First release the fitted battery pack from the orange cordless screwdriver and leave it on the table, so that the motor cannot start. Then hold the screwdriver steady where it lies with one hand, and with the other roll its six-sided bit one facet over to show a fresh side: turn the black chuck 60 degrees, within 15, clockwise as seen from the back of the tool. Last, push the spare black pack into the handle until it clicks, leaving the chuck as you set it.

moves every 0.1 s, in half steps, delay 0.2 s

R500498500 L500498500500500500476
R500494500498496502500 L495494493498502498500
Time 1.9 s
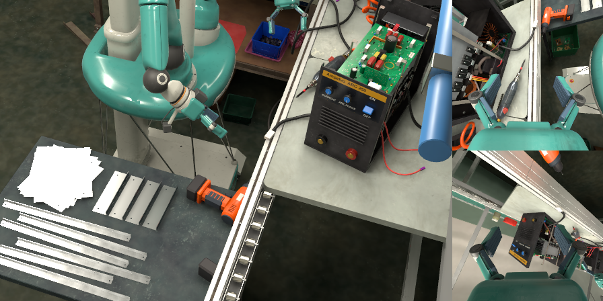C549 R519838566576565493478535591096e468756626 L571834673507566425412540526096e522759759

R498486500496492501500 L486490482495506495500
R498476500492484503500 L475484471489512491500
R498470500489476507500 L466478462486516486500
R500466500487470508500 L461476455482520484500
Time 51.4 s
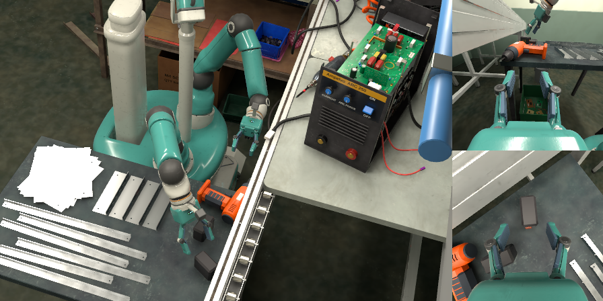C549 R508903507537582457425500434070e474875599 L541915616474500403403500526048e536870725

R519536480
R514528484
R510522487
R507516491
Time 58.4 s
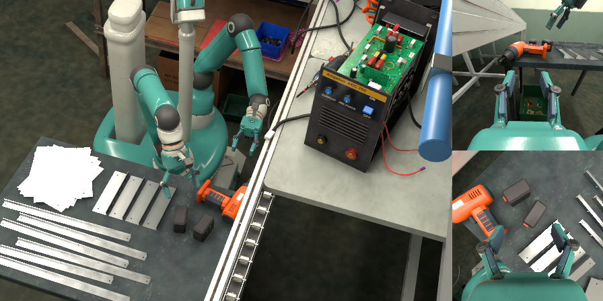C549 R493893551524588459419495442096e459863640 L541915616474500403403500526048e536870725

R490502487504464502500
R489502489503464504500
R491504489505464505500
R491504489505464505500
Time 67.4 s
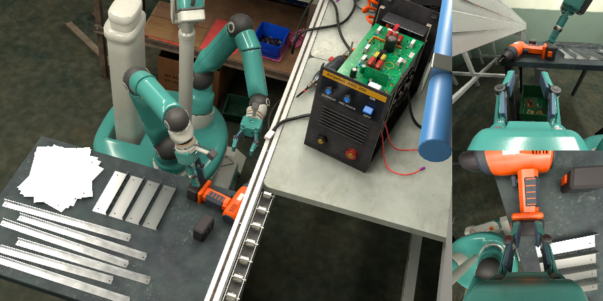C549 R505903571530594484452500412026e452865640 L541915616474500403403500526048e536870725

R500524502
R500532500 L500500498
R500538500
R500540500
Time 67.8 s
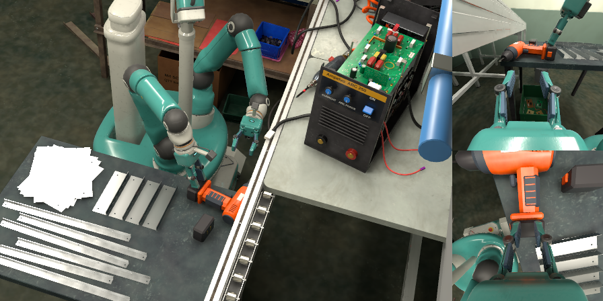C549 R505904571532593482452500412026e452865642 L541915616474499403403500526048e536870725

hold
hold
hold
hold
L501498494
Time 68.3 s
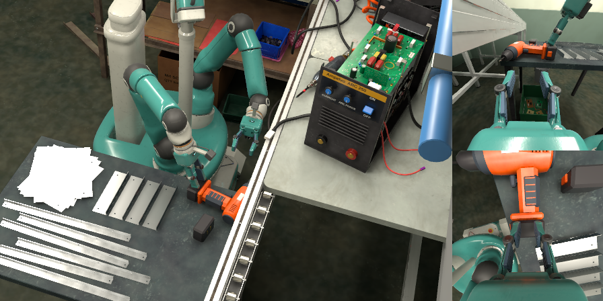C549 R505904571533593482452500412026e452865643 L541915616474499403403500526048e536870725

hold
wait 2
R502526500505500507506
R502512500
R500496500
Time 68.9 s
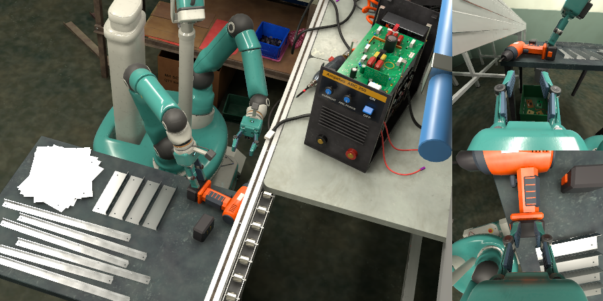C549 R505904571533593482452500412026e452865643 L541915616474499403403500526048e536870724

R500484500502500502540
R500482500500500500540
R500490500500500500540
R500498500500500500534
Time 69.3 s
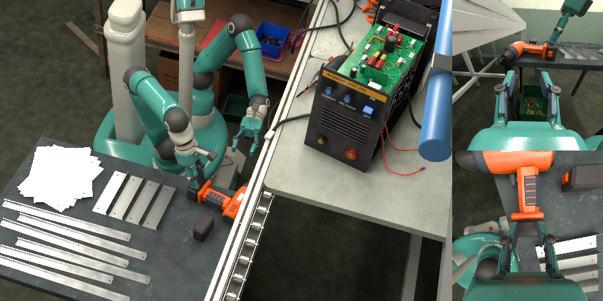C549 R505902571530594484452500412046e452866640 L541915615474500403403500526048e536870724

R500498500
hold
hold
hold
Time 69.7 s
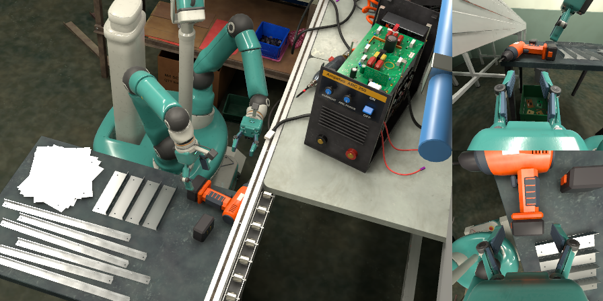C549 R505902571530594484452500412086e452865640 L541915615474500403403500526048e536870724

hold
hold
L500500502
hold
L500498502
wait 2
R494510503
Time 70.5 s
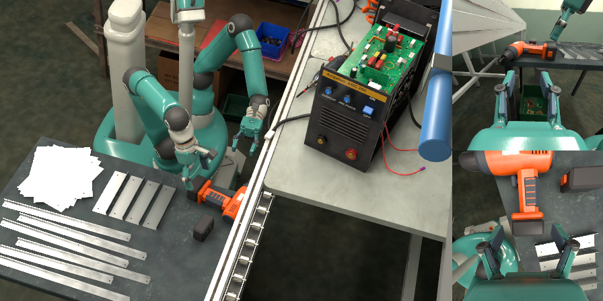C549 R505902571530594484452500412086e452865640 L541915616474500403403500526048e536870725

R485520508
R483526510
R487526508
R491524505
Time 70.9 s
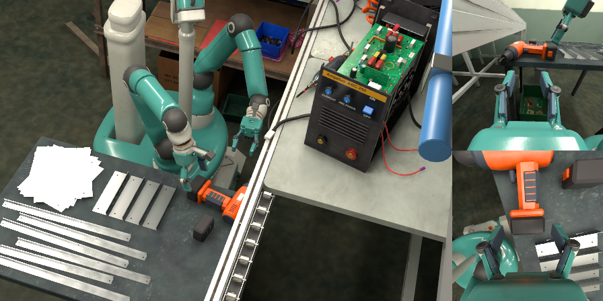C549 R502906572530594484452500412086e452865644 L541915616474500403403500526048e536870725

R496520503
R498510500
hold
R500498500
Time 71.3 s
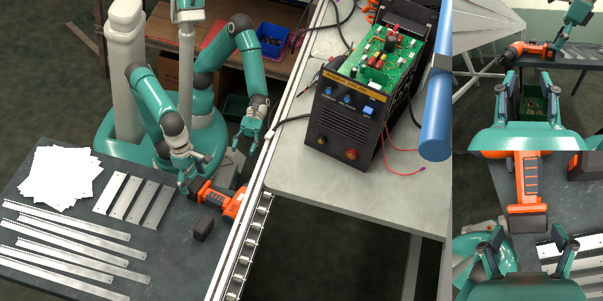C549 R501910573530594484452500412086e452865646 L541915616474500403403500526048e536870725

R500498500500500500460
R500498500500500500460
R500498500500500500460
R500498500500500500460
R500498500500500500460
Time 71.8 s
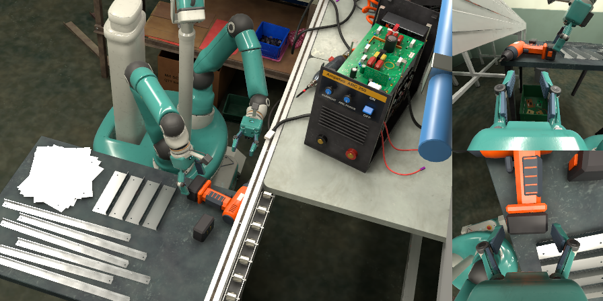C549 R501910573530594484452500412079e452865646 L541915616474500403403500526048e536870725

R500498500500500500490
R500498500500500500490
R500494500500500500490
R500488500
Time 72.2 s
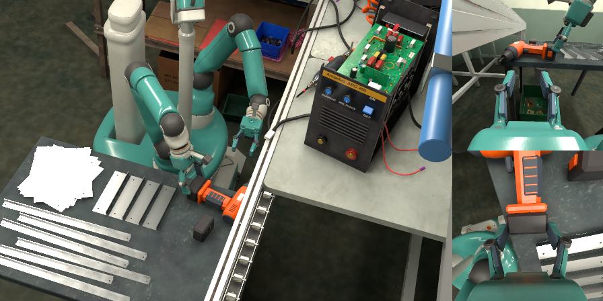C549 R501910573530594484452500412071e452865646 L541915616474500403403500526048e536870725

R500484500
R498482500
hold
hold
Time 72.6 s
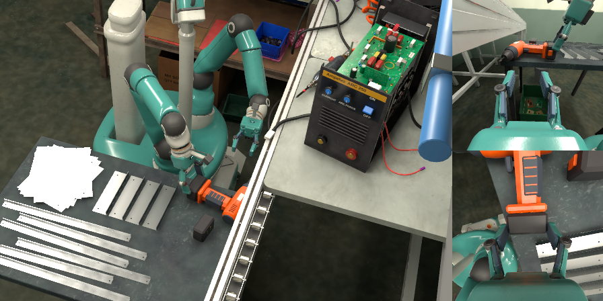C549 R501909573528595485452500412071e452865644 L541915616474500403403500526048e536870725

hold
R502496502
R502500502
R502504502
R502506502499500496520
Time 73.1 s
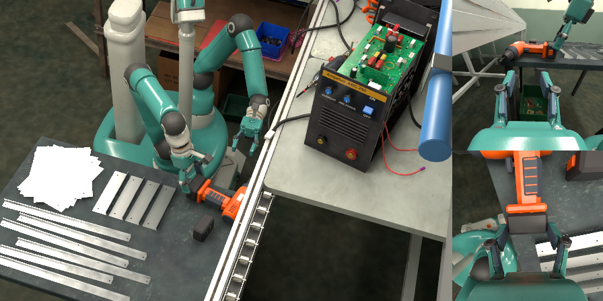C549 R501909573528595484452500412071e452865645 L541915616474500403403500526048e536870725

hold
R500502500
hold
hold
